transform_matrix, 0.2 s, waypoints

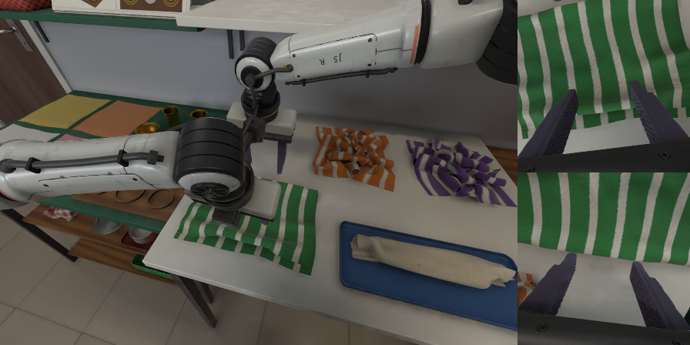R 546 -97 881, 18 -8 -98, 43 90 0, 71. L 409 -35 879, 36 -15 -92, -44 -90 -3, 69. Base. Head -10 45. Camera 150 -14 1257, 70 -12 -71, -17 -99 0
right matrix: -0.886 0.429 0.175 0.546 0.421 0.903 -0.083 -0.097 -0.194 0.000 -0.981 0.881; gripper: 0.071
left matrix: 0.821 -0.439 0.364 0.409 -0.415 -0.898 -0.148 -0.035 0.392 -0.030 -0.920 0.879; gripper: 0.069
base: 0.000 0.000 0.000
head: -0.173 0.785

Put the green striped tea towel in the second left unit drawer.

right matrix: -0.895 0.422 0.143 0.548 0.416 0.907 -0.066 -0.095 -0.158 0.000 -0.988 0.868
left matrix: 0.841 -0.432 0.326 0.413 -0.413 -0.902 -0.129 -0.035 0.350 -0.026 -0.937 0.866
head: -0.172 0.786
